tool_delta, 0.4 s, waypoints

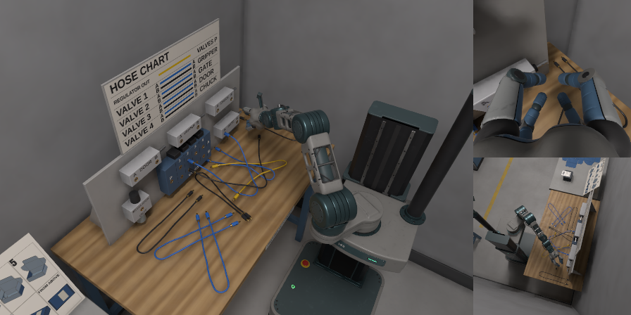R 86 992 1328, -28 55 78, 79 60 -14, 38, tips 0 -28 158, 29 0 157, 0 29 157, -29 0 157. Base. Camera 1146, 1 69 73, 100 -1 0

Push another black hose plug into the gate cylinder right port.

R505545530477518519501t500500499i500500500m500500500r499500500 B500500500
